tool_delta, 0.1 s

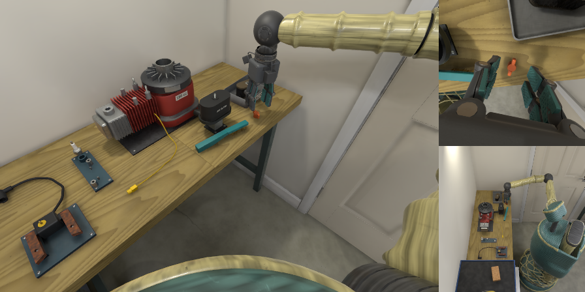R 135 432 630, 0 100 0, 92 0 39, 51. Base. Camera 501, 0 72 69, 100 0 0

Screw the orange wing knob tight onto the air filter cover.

R500499503 B500500500
